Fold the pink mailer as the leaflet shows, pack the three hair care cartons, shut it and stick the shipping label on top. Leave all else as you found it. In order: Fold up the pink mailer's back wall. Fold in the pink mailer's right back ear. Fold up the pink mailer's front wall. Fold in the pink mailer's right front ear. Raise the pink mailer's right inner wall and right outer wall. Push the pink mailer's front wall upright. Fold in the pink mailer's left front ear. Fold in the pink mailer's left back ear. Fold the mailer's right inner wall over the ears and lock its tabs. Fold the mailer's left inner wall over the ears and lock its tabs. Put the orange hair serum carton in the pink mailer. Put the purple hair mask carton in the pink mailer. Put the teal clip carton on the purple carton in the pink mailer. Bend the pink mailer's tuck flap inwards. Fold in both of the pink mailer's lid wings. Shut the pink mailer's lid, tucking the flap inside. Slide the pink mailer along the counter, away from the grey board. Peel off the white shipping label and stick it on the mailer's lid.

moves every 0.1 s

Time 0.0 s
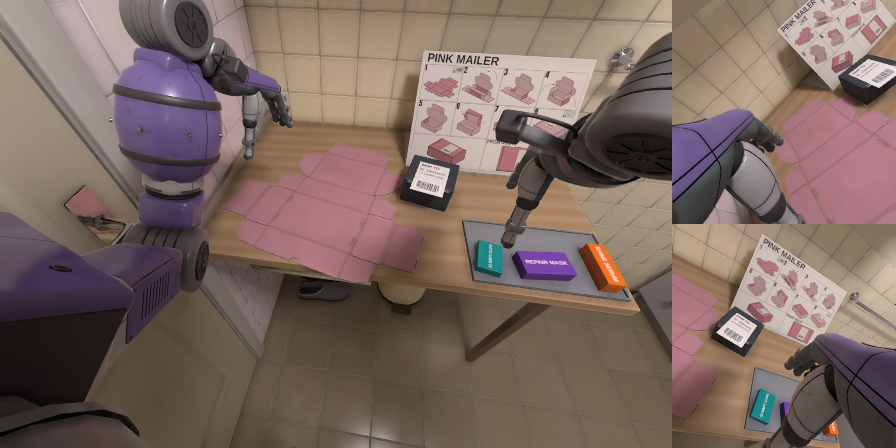C550 R562570314500600500547500588096t515488623i521606624m504606625r487607622e607538244 L470571363500600500453500412096t515512623i521394624m504394625r487393622e441583303 E527550

hold
E490502
E466505
E439509
E424511
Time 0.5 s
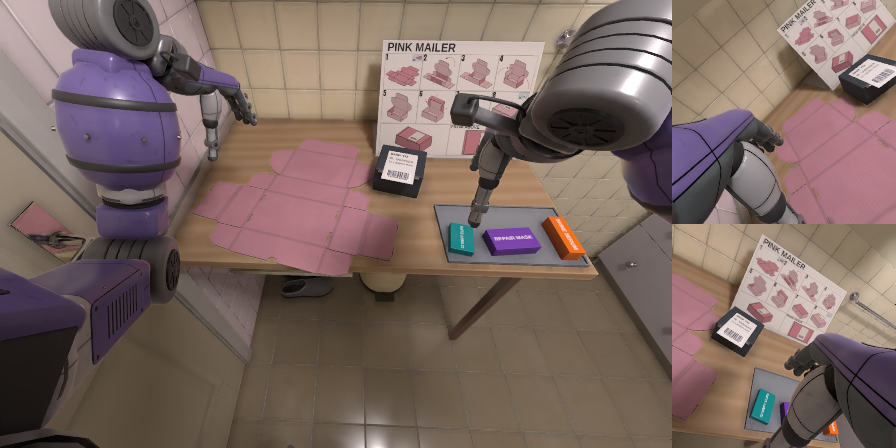C551 R548569323500600500532500595096t515488623i521606624m504606625r487607622e603538261 L449571356500600500468500405096t515512623i521394624m504394625r487393622e430582293 E518551

E431510
hold
hold
hold
hold
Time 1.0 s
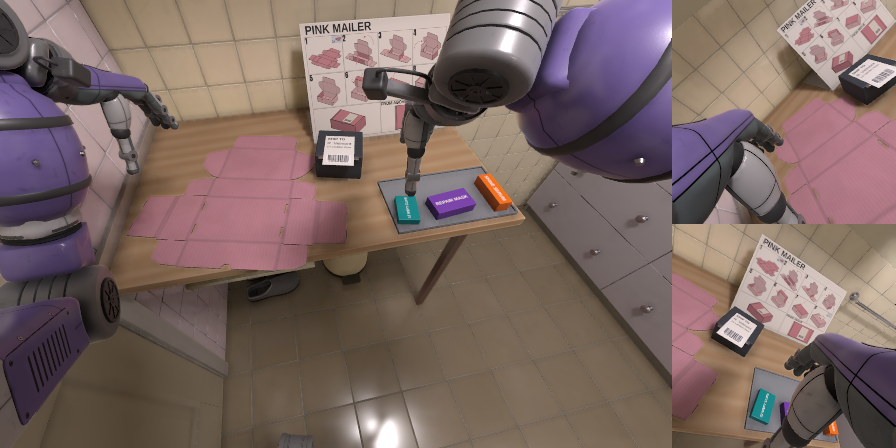C553 R529569331500600500513500599096t515488623i521606624m504606625r487607622e595537281 L425570344500600500487500401096t515512623i521394624m504394625r487393622e419582279 E507553

hold
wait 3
B501497504
B502492509
B502486514
B503481519
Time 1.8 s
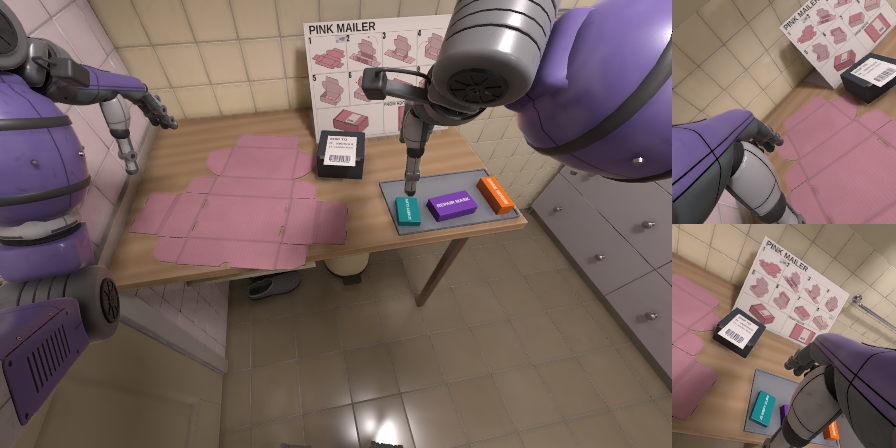C553 R529569331500600500513500599096t515488623i521606624m504606625r487607622e595537280 L425570344500600500487500401096t515512623i521394624m504394625r487393622e419582279 E507553

B505477524
B506473527
B506470531
B507467535
B507465537
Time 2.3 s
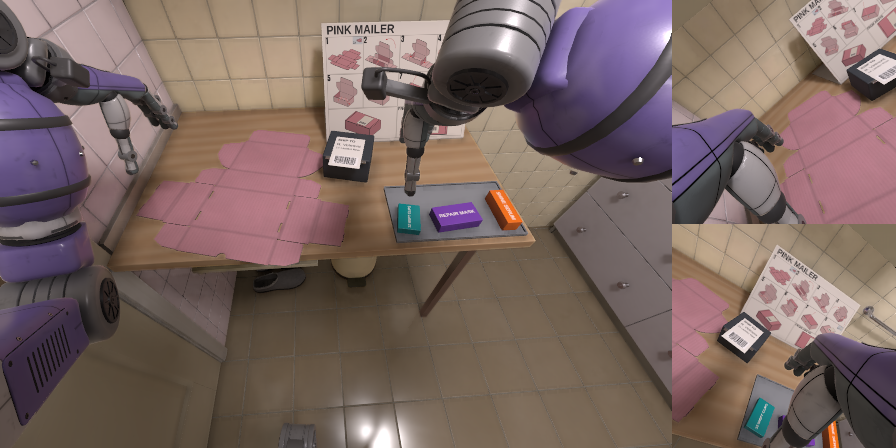C553 R529568331500600500513500599096t515488623i521606624m504606625r487607622e594537279 L425570344500600500487500401096t515512623i521394624m504394625r487393622e418582280 E507553

B507464537
B508465537
B508465537
B507465536
B507467534
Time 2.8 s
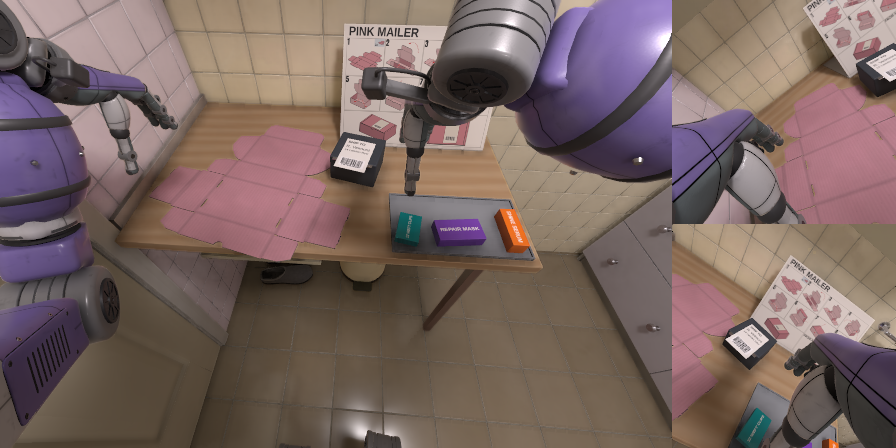C553 R529569331500600500513500599096t515488623i521606624m504606625r487607622e594537279 L425570344500600500487500401096t515512623i521394624m504394625r487393622e418582280 E507553

B507469532
B506473529
B505476526
B503481520
B502485516
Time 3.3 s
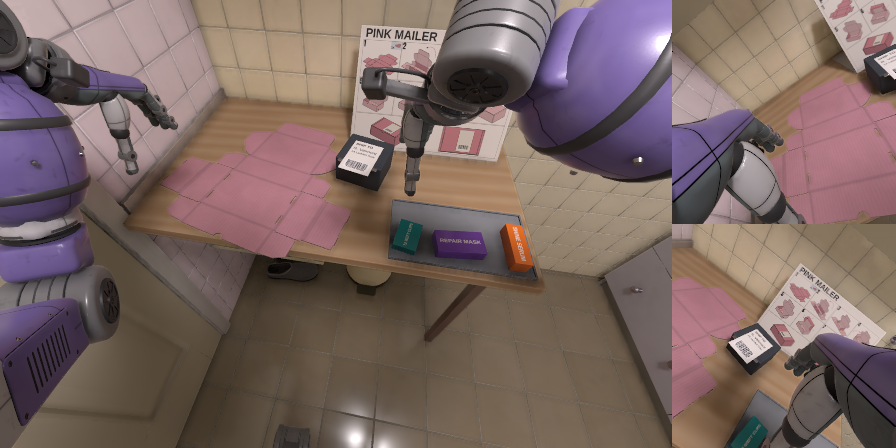C553 R528569331500600500513500599096t515488623i521606624m504606625r487607622e594537280 L425570344500600500487500401096t515512623i521394624m504394625r487393622e418582279 E507553

B502490510
B501496505
hold
hold
hold
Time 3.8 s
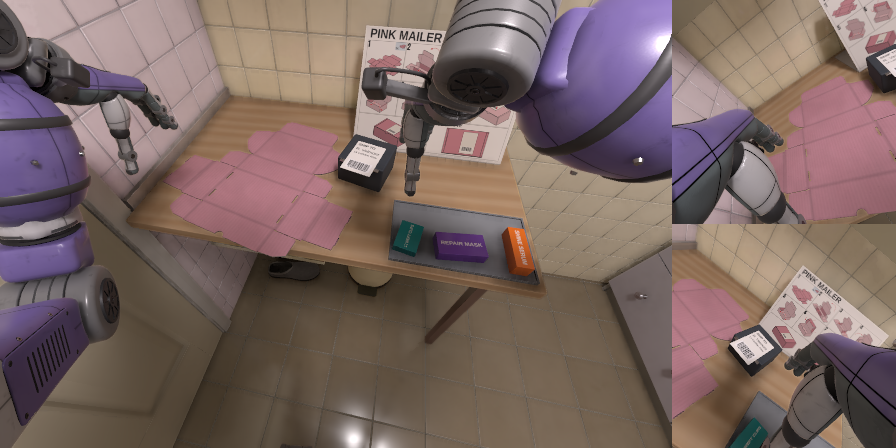C553 R529568331500600500513500599096t515488623i521606624m504606625r487607622e595537281 L425570344500600500487500401096t515512623i521394624m504394625r487393622e419582279 E507553

hold
hold
hold
hold
R500502500 L500502500
R500510500499500500500e501507502 L500510500499500500500e490506497
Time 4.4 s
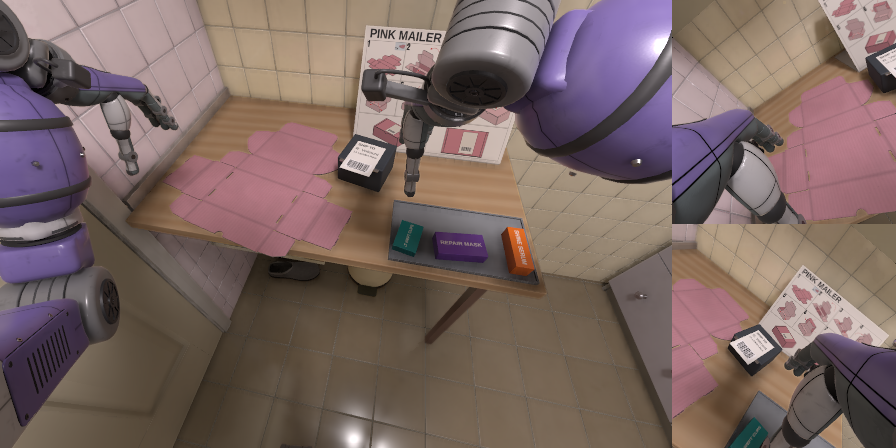C553 R528569331500600500513500599096t515488623i521606624m504606625r487607622e595537281 L425571344500600500487500401096t515512623i521394624m504394625r487393622e419582279 E507553

R500519500e502515505 L500519500e482513495
R500523500e502521505 L500524500e480518495
R500521500e502521505 L500521500e480516495
R500515500e502517505 L500515500e480512497
R500509500501500500500e501512504 L500509500501500500500e480506497
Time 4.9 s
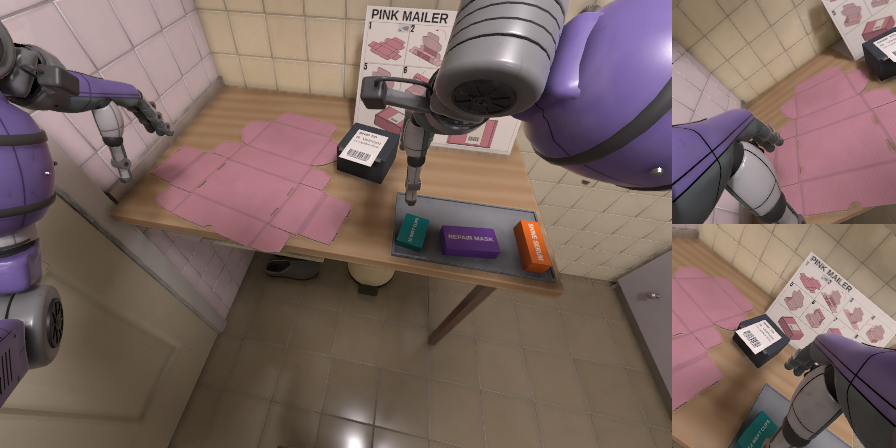C553 R528568326500600499513501599096t515488623i521606624m504606625r487607622e595535279 L425570340500600499487499401096t515512623i521394624m504394625r487393622e408577271 E507553

R500501500e501503502 L500501500e485497496
Le493495497
R500500500 L500500500
hold
hold
hold
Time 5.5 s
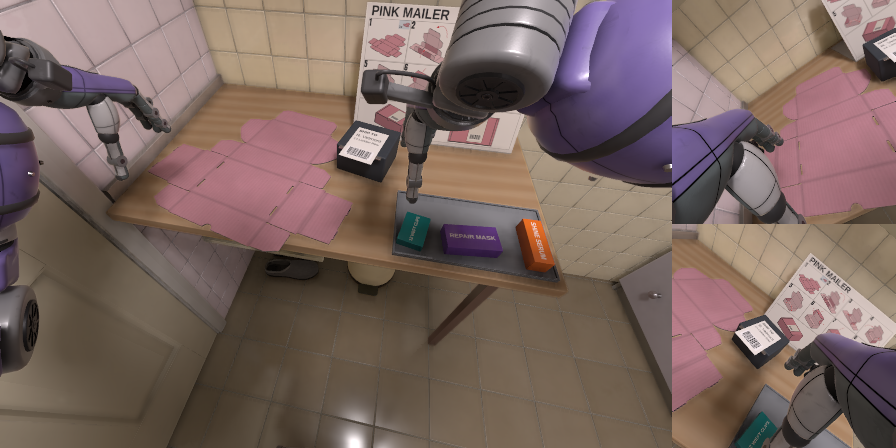C553 R528567326500600500513500599096t515488623i521606624m504606625r487607622e596535279 L425569340500600500487500401096t515512623i521394624m504394625r487393622e404576270 E507553

L499501503
L498502509500501500500
L496503517501503500500
L493504523501504500500e506497510
L491505529501505500500e509496514
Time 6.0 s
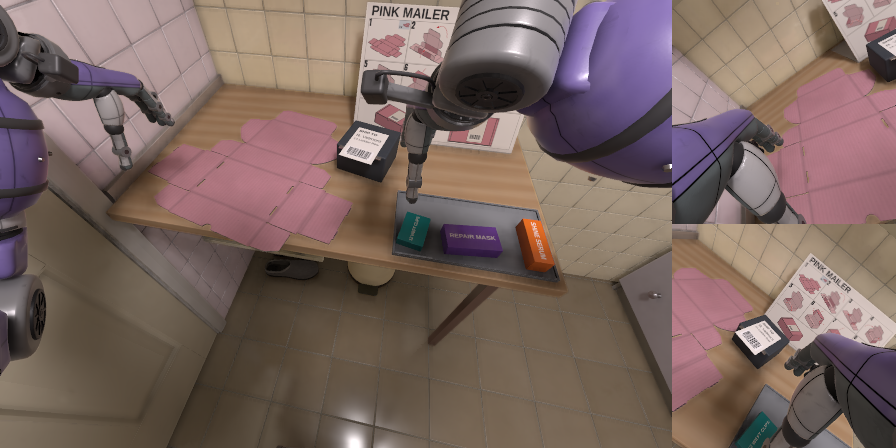C553 R528567326500600500513500599096t515488623i521606624m504606625r487607622e596535279 L422570348500600500483500402096t515512623i521394624m504394625r487393622e405574273 E507553

L491508534501505501500e508494515
L490511538502506502500e509492517
L489512539502507503500e510491517
L488514539502507504500e510488518
L488516537502507505500e510487518
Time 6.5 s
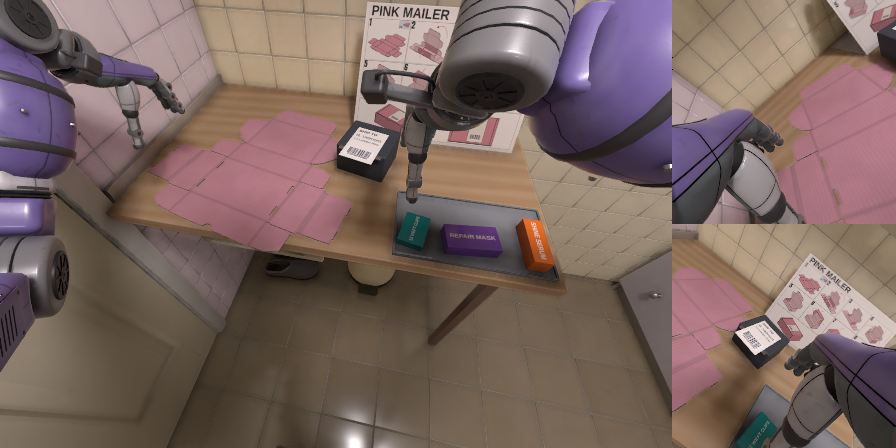C553 R528567326500600500513500599096t515488623i521606624m504606625r487607622e596535279 L416577369496600502470501404096t515512623i521394624m504394625r487393622e411569283 E507553

L488517536502507506500e511486518
L489517533502507507500e510486517
L490516528501507507500e509485515
L490516523501506507500e509486514
L491513518501506507500
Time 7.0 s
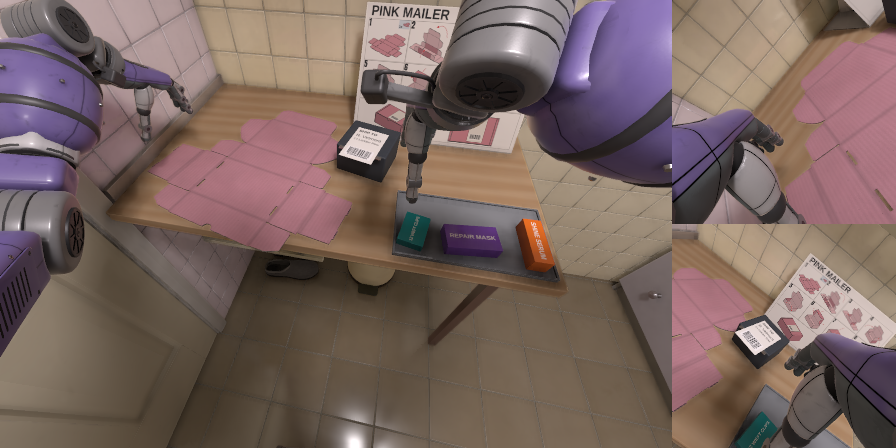C553 R528567326500600500513500599096t515488623i521606624m504606625r487607622e596535279 L410585384484599505459498409096t515512623i521394624m504394625r487393622e416561292 E507553

L493512514501505507500
L494509511501504506500
L496506507500503504500
L498503504
hold
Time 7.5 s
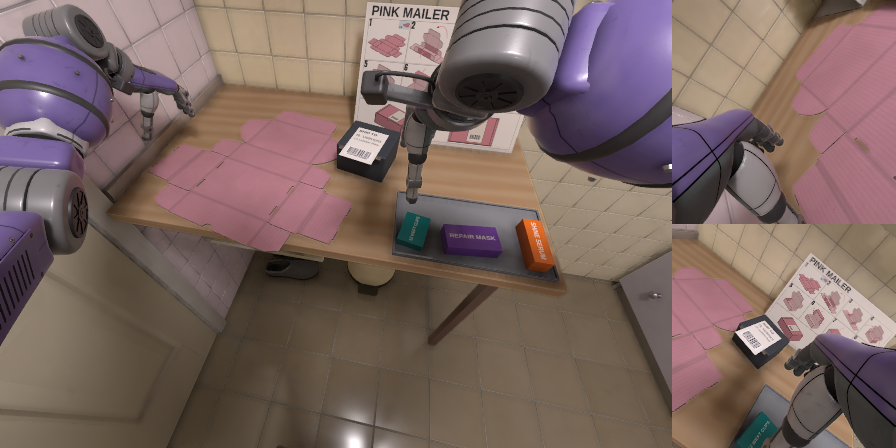C553 R528567326500600500513500599096t515488623i521606624m504606625r487607622e596535279 L408589389477597506454494412096t515512623i521394624m504394625r487393622e419556295 E507553

hold
hold
R499501500
R497503498499500502500
R493507495496500506500
R488510492494500509500e502504498
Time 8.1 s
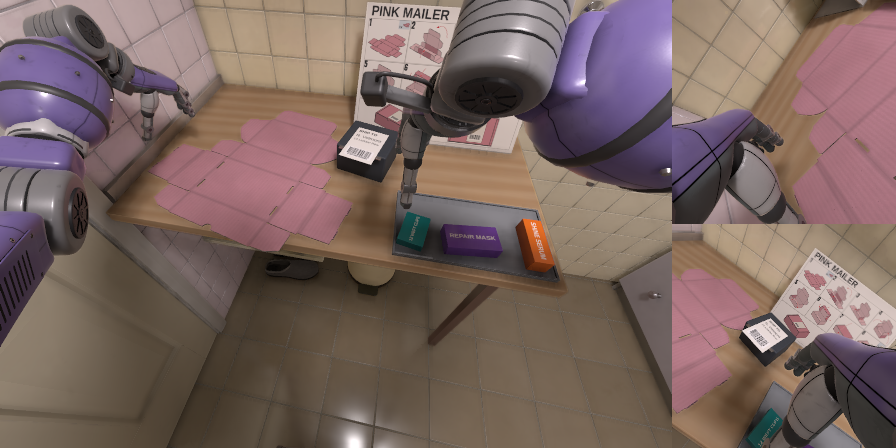C553 R526569325494600496513505599096t515488623i521606624m504606625r487607622e596536279 L408589388477597506454495411096t515512623i521394624m504394625r487393622e419556295 E507553

R484513490491501512500e502504498
R478516486488502517500e502508497
R474517482485503520500e503511496
R470515478482505524500e504512495
R467512474479508527500e504514494
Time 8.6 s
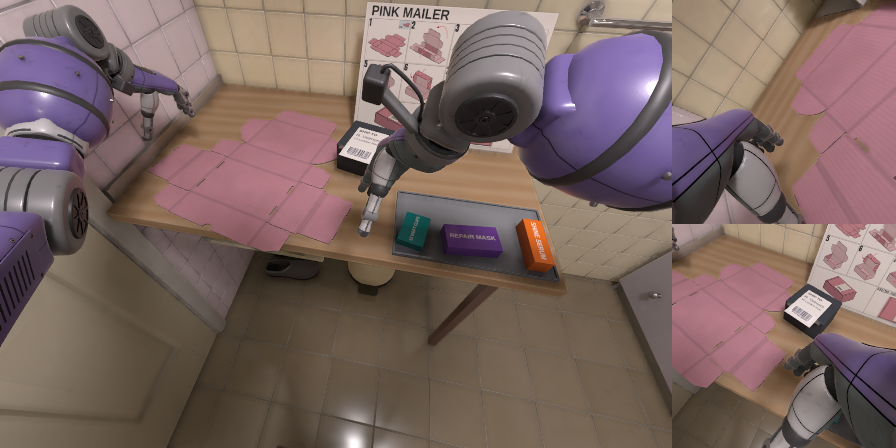C553 R510577314457586472512536593096t515488623i521606624m504606625r487607622e597541277 L408589388477597506454495411096t515512623i521394624m504394625r487393622e419556295 E507553

R465506473475510529500e504516493
R462498474471513532500e503516493
R461489478467517534500e502516493
R462480484464520535500e501516493
R464470493460522536500e500515494
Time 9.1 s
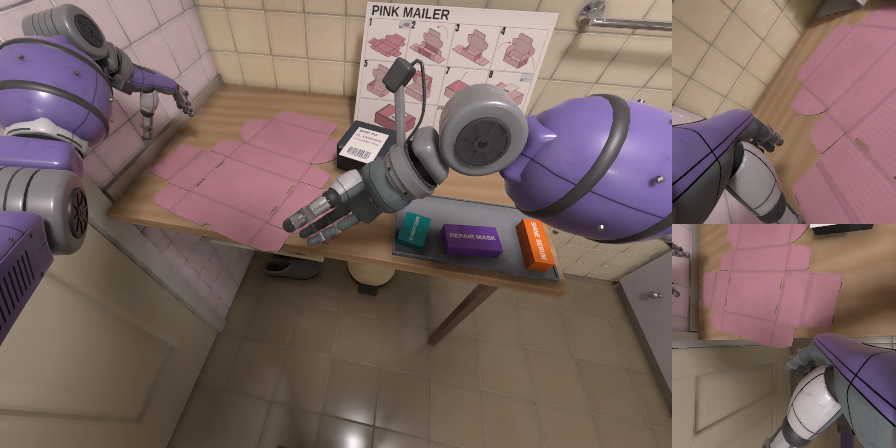C553 R487569302410520460495584553096t515488623i521606624m504606625r487607622e598549274 L408589388477597506454495411096t515512623i521394624m504394625r487393622e419556295 E507553

R470464505457524535500e498514496
R476461518452526535500e496514497
R484463530448527535500e495514498
R494470541446528534500e495514498
R505481551441529535500e495515497
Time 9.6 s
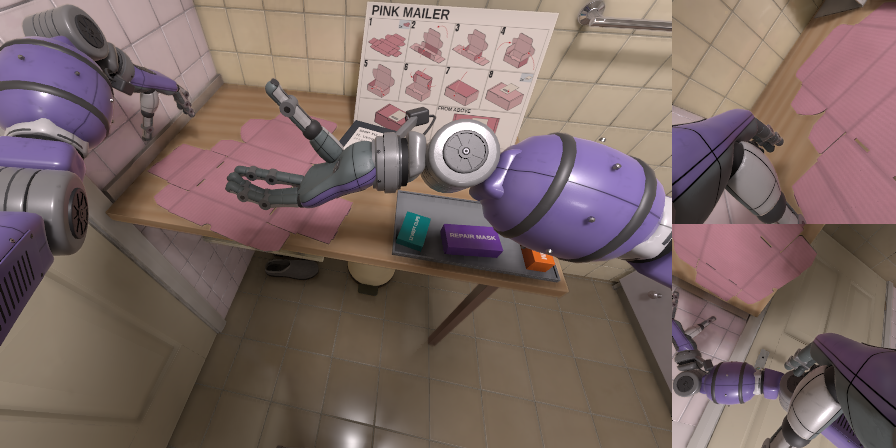C553 R479547320418449528444581481096t515488623i521606624m504606625r487607622e596556272 L408589388477597506454495411096t515512623i521394624m504394625r487393622e419556295 E507553

R515496556441528534500
R523514560438530534500
R530531557438530533500
R534548550438531533500
R535559541440532532500
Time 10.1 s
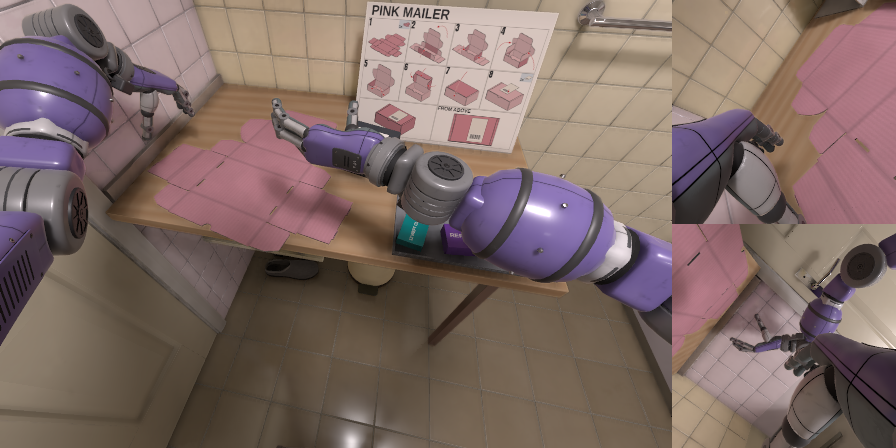C553 R496564352482499598402495482096t515488623i521606624m504606625r487607622e593564270 L408589388477597506454495411096t515512623i521394624m504394625r487393622e419556295 E507553

R531560530445533531500e488510502
R524553522450533530500e484505508
R514541517456534529500e478502515
R504526513463533527500e473498520
R496513510468533526500e470493522 L500500500
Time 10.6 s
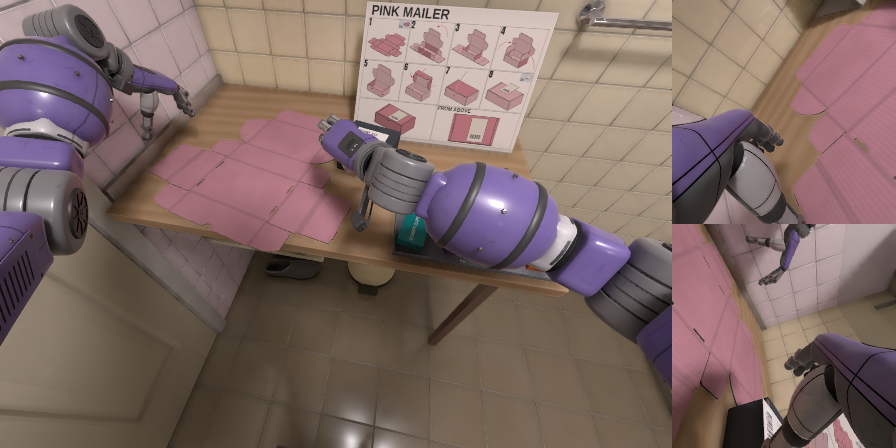C553 R506590361514575565431460561096t515488623i521606624m504606625r487607622e583567276 L408589388477597506454495411096t515512623i521394624m504394625r487393622e419556295 E507553

R492506505472533524500e468490522
R489503499476531520500e469489520
R488500495479530518500e470488518
R488498492481528515500e472488515
R488497489483526512500e473488513
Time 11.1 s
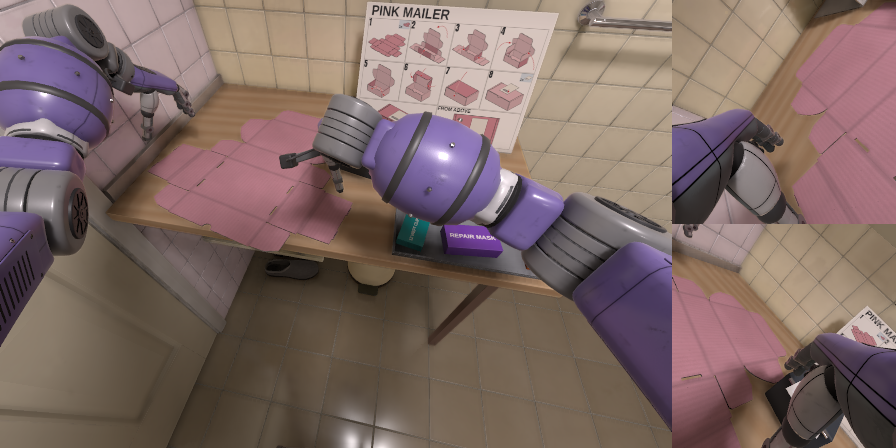C553 R500592357507598520490480598096t515488623i521606624m504606625r487607622e566561286 L408589388477597506454495411096t515512623i521394624m504394625r487393622e419556295 E507553

R489497487486523509500e476489510
R490496487488521507500e478490508
R492496487490519505500e481491507
R493496487491516503500e485492505
R495496490493512502500e487493504
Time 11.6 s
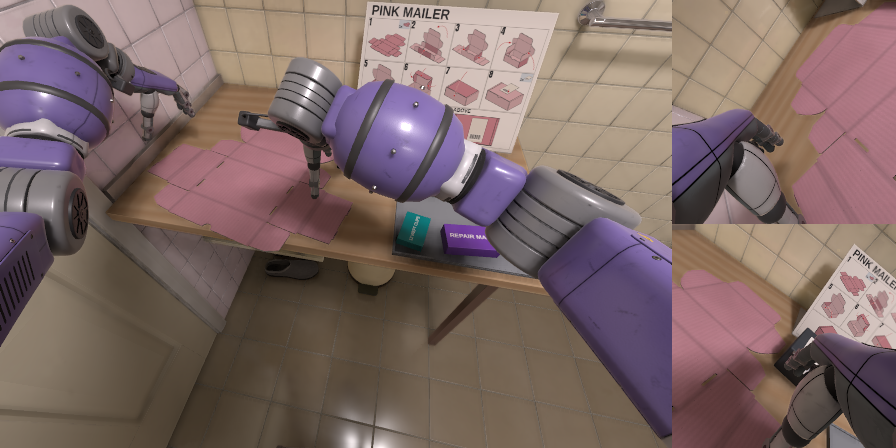C553 R495590349499600499527501596096t515488623i521606624m504606625r487607622e555556290 L408589388477597506454495411096t515512623i521394624m504394625r487393622e419556295 E507553

R496496492495509501500e490494503
R497498494497506500500
R498498497498503500500
hold
R500500500
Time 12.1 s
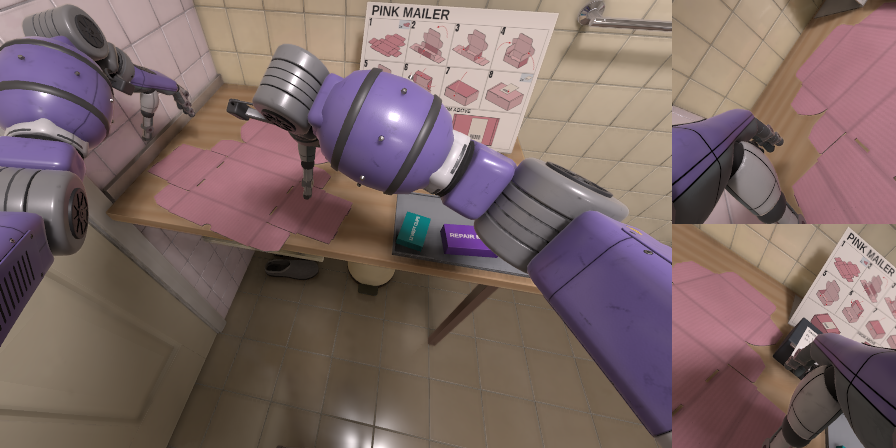C553 R494589347498600495535506594096t515488623i521606624m504606625r487607622e552554291 L408589388477597506454495411096t515512623i521394624m504394625r487393622e419556295 E507553

hold
hold
R500509502500500499500 L500509501
R500517504499499498500 L501517503500500501500
R500521505498499497500 L502522504499500501500
R500521505498499497500 L502520504499500501500
